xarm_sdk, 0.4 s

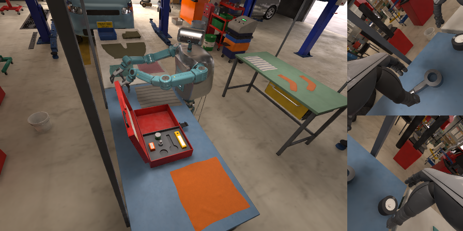R 691 -204 99, 0 0 -100, 100 -1 0, 96, tips 15 -10 124, 21 104 125, 4 104 125. L 672 4 119, 0 0 -100, -99 17 0, 66, tips 15 -6 125, 21 -87 126, 4 -87 125. Base. Camera 795 1274 1030, -33 -65 -68, -93 37 9
right.set_servo_cartesian([691.3, -203.7, 99.1, -180.0, 0.0, 89.7])
right.set_gripper_position(850)
right.move_thumb(15.2, -9.7, 123.8)
right.move_index(21.2, 103.7, 124.9)
right.move_middle(4.1, 103.6, 125.2)
left.set_servo_cartesian([672.2, 4.5, 118.5, 179.9, 0.1, -99.6])
left.set_gripper_position(588)
left.move_thumb(15.5, -5.7, 124.6)
left.move_index(21.5, -86.9, 125.8)
left.move_middle(3.7, -87.4, 125.5)
base.move(0.0, 0.0, 0.0)

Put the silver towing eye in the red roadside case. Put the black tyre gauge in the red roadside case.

right.set_servo_cartesian([691.2, -203.6, 99.2, -180.0, -0.1, 89.7])
right.move_thumb(15.1, -9.9, 124.1)
right.move_index(21.2, 103.7, 125.2)
right.move_middle(4.0, 102.9, 125.3)
left.set_servo_cartesian([681.0, -9.1, 93.1, 180.1, 0.1, -100.0])
left.set_gripper_position(589)
left.move_thumb(15.5, -5.8, 124.6)
left.move_middle(3.7, -87.5, 125.5)
